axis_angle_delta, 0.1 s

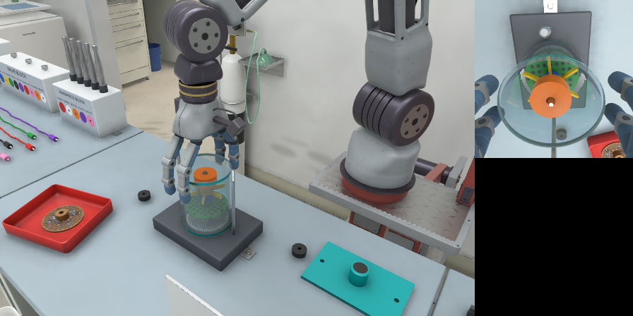R 708 -183 139, 0 0 -100, 100 1 0, 109, tips 18 -63 147, 18 62 147, -18 62 147, -18 -63 147. Base. Camera 1080 207 511, -65 -54 -53, -64 77 0

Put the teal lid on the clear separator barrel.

position: 0.0 0.0 1.0; rotation: 0.00 0.00 1.00 0.3; gripper: 10.1; thumb: 0.0 0.6 0.0; index: 0.0 -0.4 0.0; middle: 0.0 -0.4 0.0; ring: 0.0 0.5 0.0
base: 0.0 0.0 0.0
